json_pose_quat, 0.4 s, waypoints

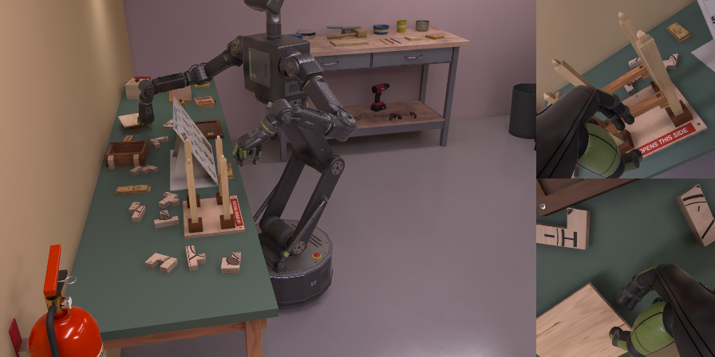R 437 -585 76, 12 -86 -50, -7 49 -87, 30, tips 15 24 124, 24 69 125, 7 69 126, -10 40 66, -21 39 60. L 426 424 207, 2 -14 -99, -92 37 -7, 33, tips 15 -23 124, 24 -71 125, 6 -71 125, -10 -40 66, -21 -39 59. Base. Camera 1251 1843 952, -48 -75 -44, -83 55 -3
{"right": {"position": [0.437, -0.585, 0.076], "rotation": [0.036, -0.060, 0.864, -0.499], "gripper": 0.030, "thumb": [0.015, 0.024, 0.124], "index": [0.024, 0.069, 0.125], "middle": [0.007, 0.069, 0.126], "ring": [-0.010, 0.040, 0.066], "little": [-0.021, 0.039, 0.060]}, "left": {"position": [0.426, 0.424, 0.207], "rotation": [0.032, 0.556, -0.828, 0.064], "gripper": 0.033, "thumb": [0.015, -0.023, 0.124], "index": [0.024, -0.071, 0.125], "middle": [0.006, -0.071, 0.125], "ring": [-0.010, -0.040, 0.066], "little": [-0.021, -0.039, 0.059]}, "base": [0.000, 0.000, 0.000]}

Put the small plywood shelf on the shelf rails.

{"right": {"position": [0.432, -0.591, 0.057], "rotation": [0.035, -0.055, 0.851, -0.521], "gripper": 0.031, "middle": [0.007, 0.069, 0.125], "ring": [-0.010, 0.040, 0.065]}, "left": {"rotation": [0.031, 0.561, -0.825, 0.065], "thumb": [0.014, -0.023, 0.124], "index": [0.024, -0.072, 0.125]}, "base": [0.000, 0.000, 0.001]}
